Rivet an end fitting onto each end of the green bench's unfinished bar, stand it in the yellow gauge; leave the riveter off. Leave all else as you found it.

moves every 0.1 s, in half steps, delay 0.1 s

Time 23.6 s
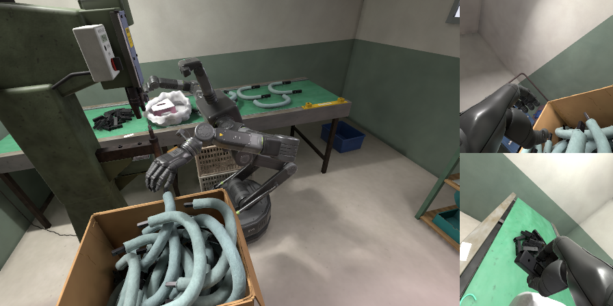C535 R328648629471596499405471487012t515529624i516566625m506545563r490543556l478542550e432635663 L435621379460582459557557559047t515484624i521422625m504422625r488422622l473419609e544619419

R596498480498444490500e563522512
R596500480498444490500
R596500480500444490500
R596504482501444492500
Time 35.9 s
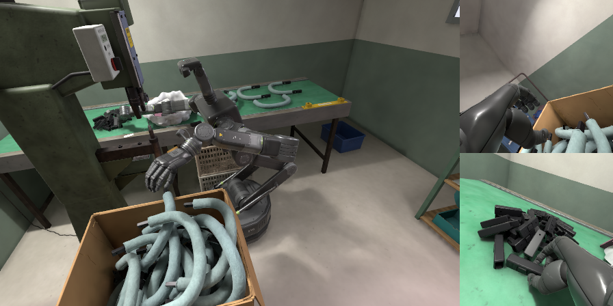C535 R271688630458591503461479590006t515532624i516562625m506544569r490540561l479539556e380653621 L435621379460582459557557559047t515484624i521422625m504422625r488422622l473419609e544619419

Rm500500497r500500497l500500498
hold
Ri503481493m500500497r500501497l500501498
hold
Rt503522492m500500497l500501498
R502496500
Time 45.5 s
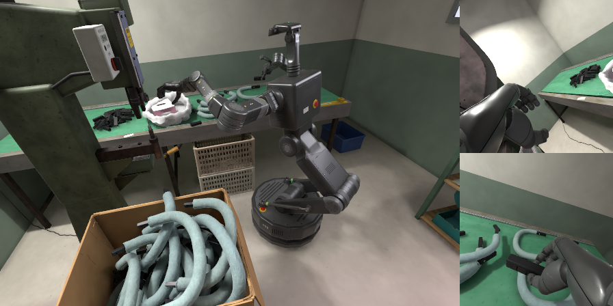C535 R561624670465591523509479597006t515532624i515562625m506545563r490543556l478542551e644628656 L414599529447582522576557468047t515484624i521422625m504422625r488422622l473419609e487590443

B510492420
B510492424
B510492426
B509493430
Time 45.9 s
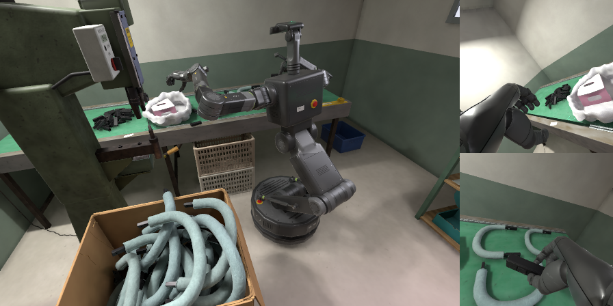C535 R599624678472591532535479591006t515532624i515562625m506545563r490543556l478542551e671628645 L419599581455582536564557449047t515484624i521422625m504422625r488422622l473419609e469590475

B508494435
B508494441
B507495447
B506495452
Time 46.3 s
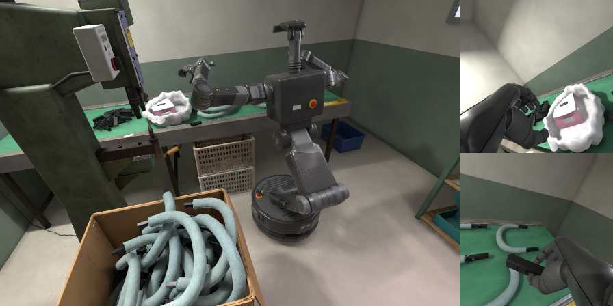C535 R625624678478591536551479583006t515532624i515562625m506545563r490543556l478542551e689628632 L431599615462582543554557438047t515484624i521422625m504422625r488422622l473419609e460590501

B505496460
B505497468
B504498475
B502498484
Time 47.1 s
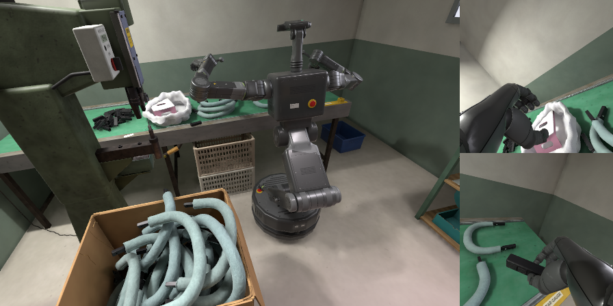C535 R642624675483591539561479577006t515532624i515562625m506545563r490543556l478542551e700628622 L441599635468582547546557432047t515484624i521422625m504422625r488422622l473419609e456590519

hold
hold
R470522485491502509500e496480512 L491522491496502497500
R440546469481504519500e491466521 L481548481491502495500
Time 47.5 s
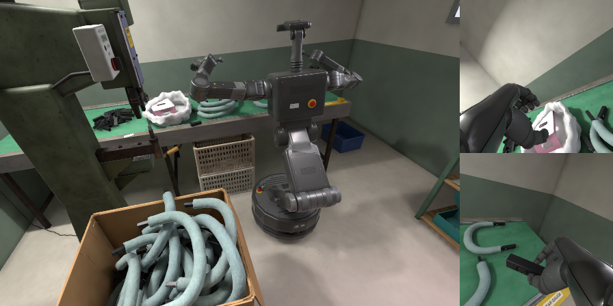C535 R637628673479591535562485577006t515532624i515562625m506545563r490543556l478542551e700626622 L440603634469583546546556431047t515484624i521422625m504422625r488422622l473419609e457590518

R425556460476506523500e482472528 L473560476489502492500
R423558460474506524500e471490532 L473560476487504492500
R425556460474506524500e467498531 L473558476489504492500
R425558460474504524500e469496530 L475560476489504492500
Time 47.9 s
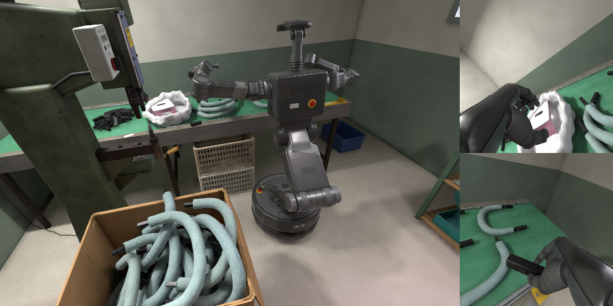C535 R621640664465591520566509575006t515532624i515562625m506545563r490543556l478542551e694623629 L434616629475588540548547426047t515484624i521422625m504422625r488422622l473419609e460587513

R425558460476504523500e472488526 L475558476489504492500
R425560460476506523500e474484526 L475560476487504494500
R429558463474506524500e472496522 L473558476487502494500
R431562463474504522500e467524519 L475560476487502492500
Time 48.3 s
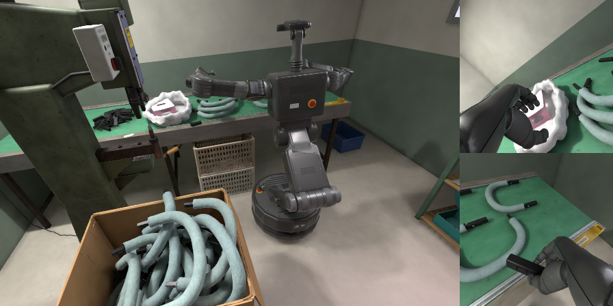C535 R606651657453588508566529570006t515532624i515562625m506545563r490543556l478542551e688621634 L430627624480592533548539421047t515484624i521422625m504422625r488422622l473419609e462585511

R433568463476504523500e464546513 L477560478489504492500
R435574464479504521500e465556507 L479560479489504492500
R438576466479506521500e470560499 L479562481485504492500
R442576469481504519500e471568491 L478562483483504491500
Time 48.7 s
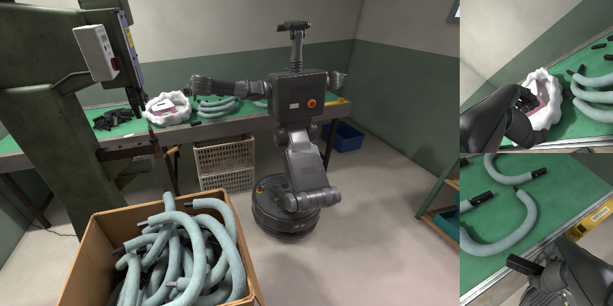C535 R592665649440580497562549561006t515532624i515562625m506545563r490543556l478542551e681632636 L425640619486596525548529417047t515484624i521422625m504422625r488422622l473419609e462583513

R459574477486504514500e482564485 L480564485481506491500
R477570488493502509500 L482564485481506491500
R493554495 L484562485481506491500
R500538498 L484564483479504489500
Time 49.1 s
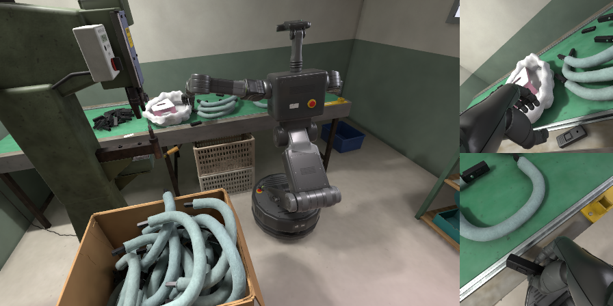C535 R585680645434575492559557557006t515532624i515562625m506545563r490543556l478542551e678642633 L420656615494599511545512412047t515484624i521422625m504422625r488422622l473419609e459584518

R504524501 L482566485479504489500
R502516500 L484560487481506491500
R502510500 L491538493
hold
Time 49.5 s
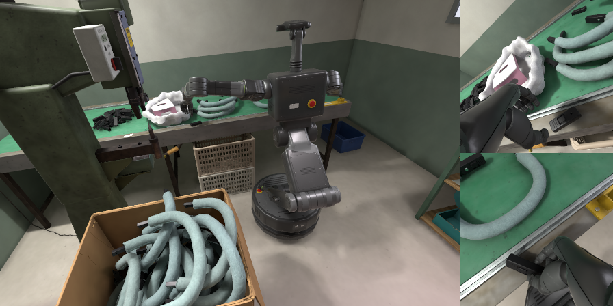C535 R585684646434575492559557557006t515532624i515562625m506545563r490543556l478542551e679644631 L417667613500600500543500410047t515484624i521422625m504422625r488422622l473419609e455590523

L502498498498500500500
hold
L502496500500500500500
hold
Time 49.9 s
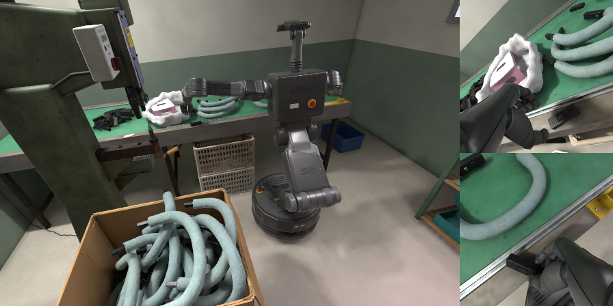C535 R585684646434575492559557557006t515532624i515562625m506545563r490543556l478542551e679644631 L418666613500600500543500410047t515484624i521422625m504422625r488422622l473419609e455590523

hold
hold
R502500500 L502494500
hold
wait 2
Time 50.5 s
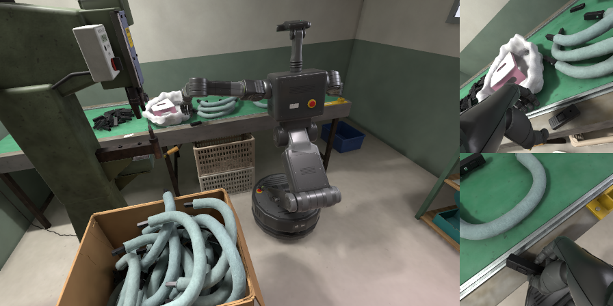C535 R585684646434575492559557557006t515532624i515562625m506545563r490543556l478542551e679644631 L418666613500600500543500410047t515484624i521422625m504422625r488422622l473419609e455590523

Rt502517495i502486496 L510538502500498500500t500499500r500502500l500502500
Rt501506499i501495499 L518576503500494500500t500495500i500502500m500501500
R502500502t500499500i500501500 L518582503t500499500m500502500l500501500
R502498502t500499500 L510558502t500495500i500503500
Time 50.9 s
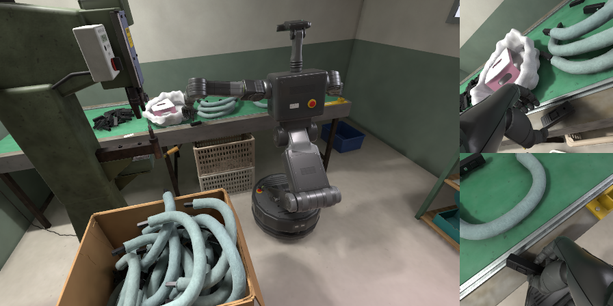C535 R586684646434575492559557557008t515530625i515562626m506545563r490543556l478542551e679644631 L420678613501600500545500411043t515481624i521424625m504423625r488423622l473421609e453592527

R502496500t500499500i500502500 L504540501t500502500i500500501
Rt500499500i500502500 L504530501t500498500i500502500m500503500r500503500l500502500
R504494501t500494500i500506500m500500502r500499501l500499501 L502516498t500496500i500505500m500505500r500505500l500504500
R504494503t500489500i500511500r500500503l501497503 Li500507500m500505500r500505500
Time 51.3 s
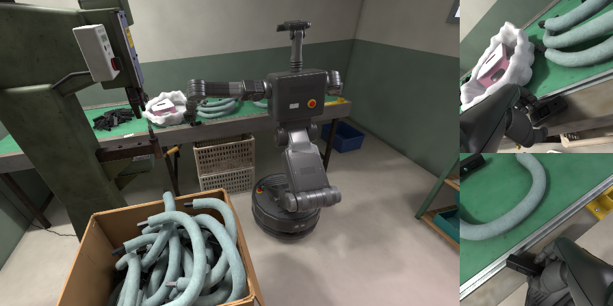C535 R586683646434575493559557557013t515528625i515566626m506545563r490543556l478541551e679644631 L420685613501600500545500411038t515479624i521427626m504426625r488426622l473423609e452594529

R506494503i500509500m500498507r500499505l500499504 Lt500496500m500505500r500505500l500504500
R507496505m500498508r500497505l501499503 Lt500496500i500506500m500505500r500505500l500504500
R509496505i499505500m500499507r500498505l501500505 Lt500496500i500507500m500505500r500505500l500504500
R509496507m500501505r500500503 Lt500496500i500507500m500505500r500505500l500504500
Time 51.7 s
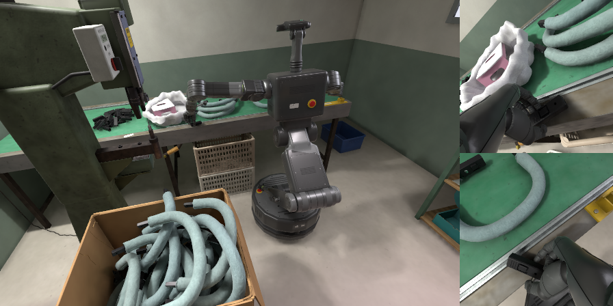C535 R587682647434575492559557557025t515519625i515574625m506543572r490540563l479539557e680643631 L420685613500600500545500411026t515475625i521434626m504434625r488433622l473428609e452594529

R509496507i499504500r500501503l500500504 Lt500501500i500502500m500505500r500505500l500505500
R509498507r500500502l500500502 Li500501499m500505500r500505500l500505500
R507498507 Lt500492498i500507498m500501499r500507500l500508500
R507496505i500502500r500499501 Lt501480495i500512497m500502499l500508500
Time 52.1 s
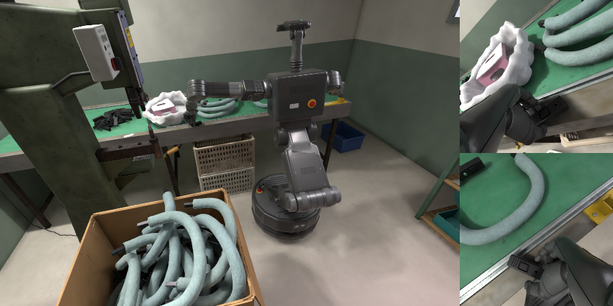C535 R588682648434575492559557557027t515518625i515576625m506544574r490541565l478539559e682642631 L420685613500600500545500411024t515475624i521437626m504436625r488440622l472436610e452594529

R507486505 Lt502470490i499516495m500504497
R507474505i501500500 Lt503470489i499517494m500507497
R506456503i500498500 Li499519494m500508497r500501500l500501500
R504446501i500498500e495472517 Lt504472490i499519493
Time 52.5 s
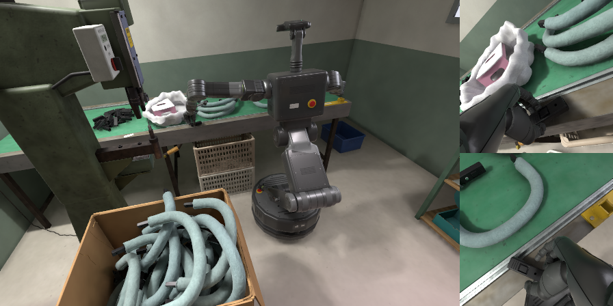C535 R589677649434575492559557557027t515518625i515577625m506544574r490540566l478539559e682640631 L420685613500600500545500411022t514472624i522436626m504435625r488442622l472440609e452594529

R502458500e496476514 Lm500509496
Li498520493
hold
hold
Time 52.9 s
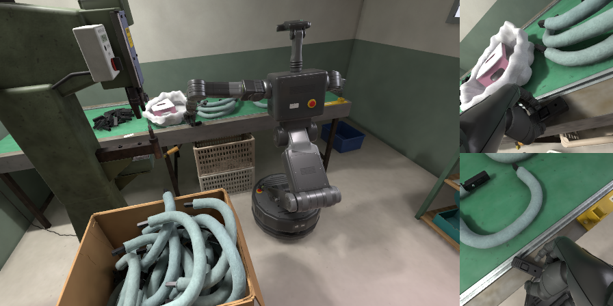C535 R589672649434575493559557557027t515518625i515575625m506544574r490540566l478539559e682637633 L420685613500600500545500411022t514472624i521436626m503435625r488443622l472440609e452594529

hold
R501494508504476499500t500495499i500505500 L500484500
R500490516509452497500t500489499i500511500 L502470500
R501488520510440498500t500485500i500514500 L508462499
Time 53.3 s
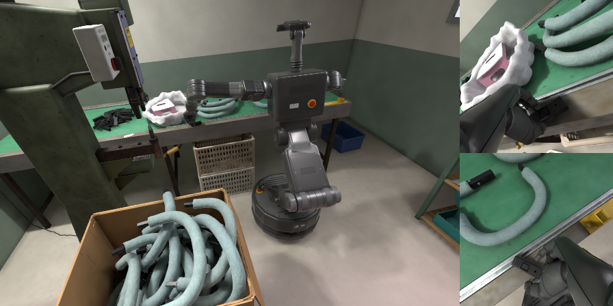C535 R589671651437576484550555567034t515514624i515580625m506544574r490540566l478539559e683636633 L420682613501600500545500411022t514472624i520436626m503435625r488443622l472440609e453593528

R501490518510438498500t500489500 L517464497
R501488518510438498500i500505500 L528466492495496493500
R499488518510440498500 L540472488492492487500
R499488518511440496500 L553476486489490482500
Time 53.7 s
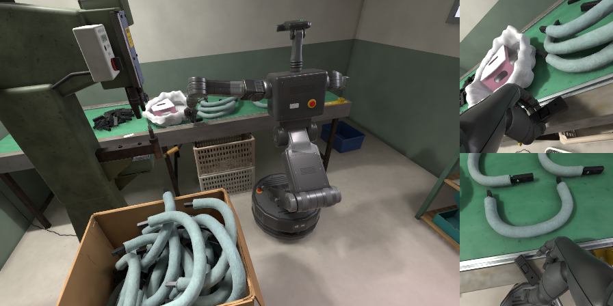C535 R589669654450579465517549586049t515503624i515590625m506544574r490540566l478539559e686632632 L426676611505600497548495412022t514472624i520436626m503435625r488443622l472440609e454589525

R500488516511440496500e499480508 L561478483489490482500
R500488516510438498500e495482509 L568480482489488482500
R500490516510440498500e490486511 L568480480489488482500
R498490516510440498500e486490514 L566480480489490480500e508490485
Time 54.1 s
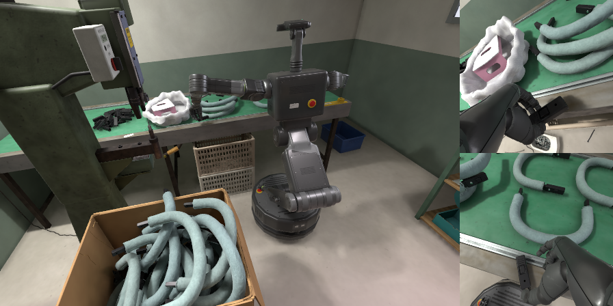C535 R590667657473584452475542587050t515503624i515591625m506544574r490540566l478539559e685629634 L441671607520597489554480418022t514472624i520436626m503435625r488443622l472441609e456585523

R498490514512438498500 L566478482489490480500
R498490514512438498500 L566480482489490480500
R498490514510440498500 L566480480489490482500
R498490514511440496500 L566480480489490482500t505473490m501509497
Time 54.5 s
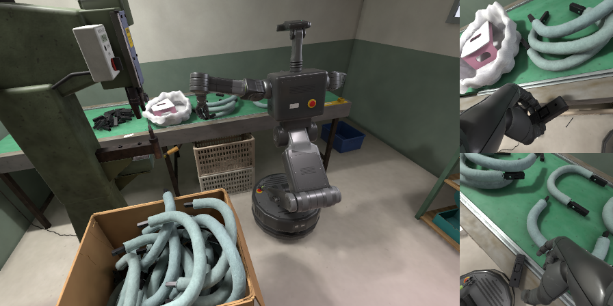C535 R590666660496588452441536572050t515503624i515591625m506544574r490540566l478539559e680627638 L454667603533593484556467424022t514472624i520436626m503435625r488443622l472441609e458583520

R498492512511440496500 L568480480489490480500
R498494512510438498500 L568480480487490480500
R498494512510438498500 L566480480489490482500
R500494512510438498500 L566480480489490482500
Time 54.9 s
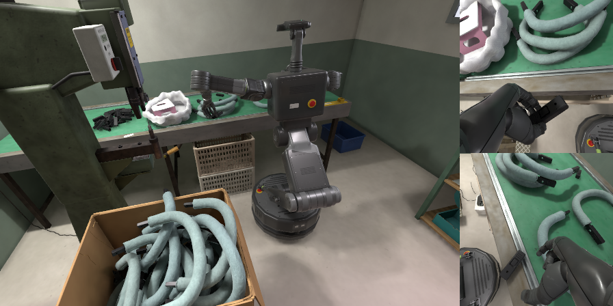C535 R590665663518591462416534542050t515503624i515591625m506544574r490540566l478539559e674626641 L468664598546586479556453432022t516472624i520436626m504436625r488443622l472441609e460580519

R500494510510440498500 L566480480489490480500
R500496510508440503500 L566482482489490480500
R500496510503438509500e476496510 L568486482489488480500
R502498512500438510500 L569490486487488480500
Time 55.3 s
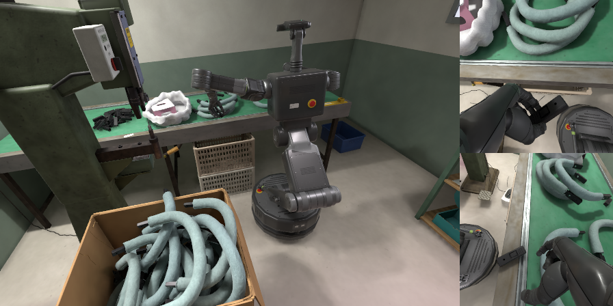C535 R590664666528593474405531510050t515503624i515591625m506544574r490540566l478539559e668625644 L480661595558578477555442439022t516472624i520436626m504436625r488443622l472441609e461578517

R504498513500440510500 L569496488485488477500
R502498510500440512500 L568504490486488476500
R502500510498440512500 L570508493486486476500t502473491
R504500511498438512500 L570512495486486476500
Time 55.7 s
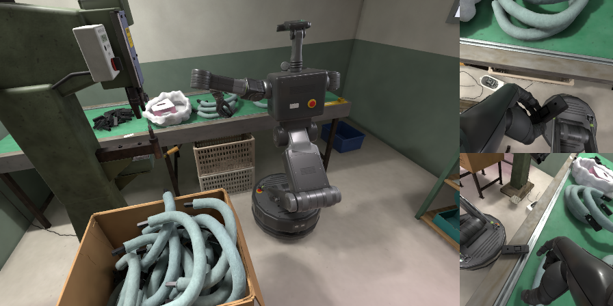C535 R590664669528595488410522463050t515503624i515591625m506544574r490540566l478539559e662626646 L497661593573563476548426452022t515472624i520436626m504436625r488443622l472441609e459580520

R504500511500438512500 L571514497486486476500
R504500513500440510500 L571514497484486473500
R504500513500440510500 L571514497486486474500
R504502511500438510500e464488509 L569514497486486476500
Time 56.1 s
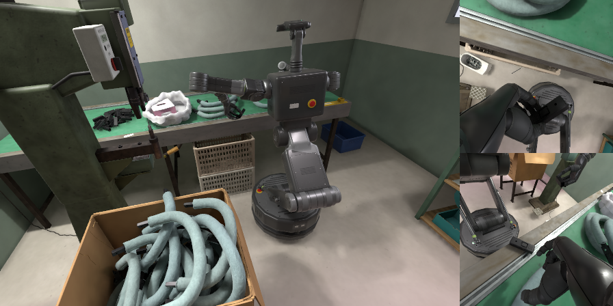C535 R591665672523597499432516428050t515503624i515591625m506544574r490540566l478539559e655626648 L512664592586546478537414465022t515472624i520436626m504435625r488443622l472441609e455585526

R504502511500438512500e468476509 L565514498486486476500
R506502511498438512500e470468510 L564516502484484475500
R506502513498440510500e472462510 L562516504484484475500
R504502513500440510500e472458510 L560516505486486476500
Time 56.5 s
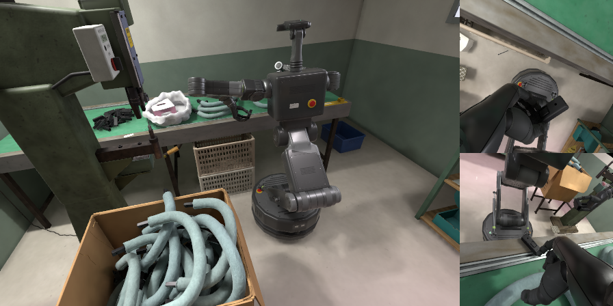C535 R591666675515599507468511406050t515503624i515591625m506544574r490540566l478539559e649620649 L525667593595528483524405480022t515472624i520436626m504435625r488443622l472441609e452594532

R506502513500440510500e473458506 L560516503486486476500
R506502513500438512500e473464504 L567522500486486476500
R506502513498440512500e471466504 L571530499487486478500
R506502513498440510500e473466502 L574538495487486478500
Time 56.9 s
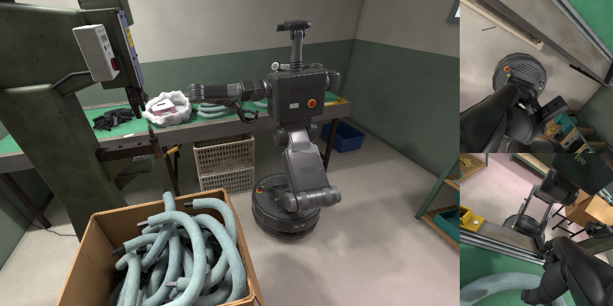C535 R591667678503599510510509401050t515503624i515591625m506544574r490540566l478539559e643612651 L539672594599509491509401491022t515472624i520436626m504435625r488443622l472441609e449606538

R506500513500444510500e477470503 L570540493487488480500
R503500507501464506500e488484500 L546526493492492487500
R502500500500486502500 L519508495497496495500
R502498498 Li500521492
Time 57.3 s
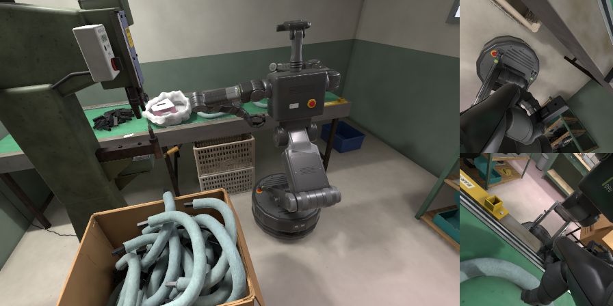C535 R592667680497599510531510405050t515503624i515591625m506544574r490540566l478539559e640608651 L546676593600500496500400497022t515472624i520436626m504435625r488443622l472441609e449616543

R502498498500500500500 L500498498
hold
hold
hold
